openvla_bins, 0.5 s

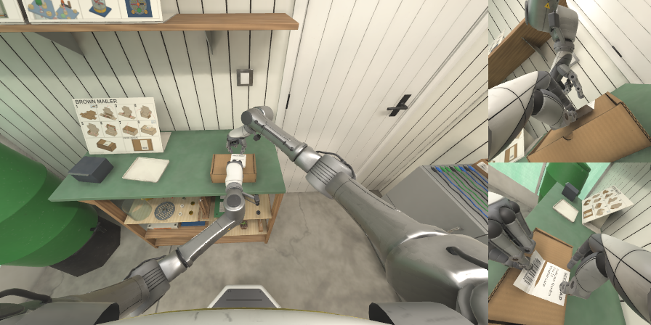R -38 -53 828, 0 67 74, -98 -14 13, 18, tips 15 27 135, 16 75 135, 7 47 80, -11 44 71. L -32 20 784, -5 -14 99, 4 99 14, 0, tips 17 -42 133, 18 -54 135, 7 -49 68, -11 -47 60. Base. Head 0 48. Camera 695, 0 -67 -74

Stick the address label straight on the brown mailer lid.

147 134 126 132 117 138 43 128 128 128 128 128 128 128 128 128 128 128 128 128 128 128 128 128 128 0 128 128 128 128 128 128 128 128 128 128 128 128 128 128 128 128 128
